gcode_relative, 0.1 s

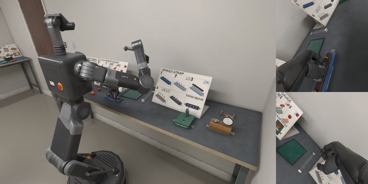R 479 -252 302, 0 1 -100, 97 25 0, 24, tips 15 27 124, 24 66 125, 7 66 125, -10 40 66, -21 39 59. L 353 -19 40, 0 2 -100, -73 68 1, 6, tips 15 -36 125, 24 -56 125, 6 -58 125, -10 -42 56, -22 -42 51. Base. Camera -498 -951 699, 70 55 -45, 58 -81 -7

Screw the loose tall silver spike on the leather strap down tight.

T2 G91 G1 X0.0 Y0.0 Z0.0 A-0.1 B0.0 C-7.6 S0.0
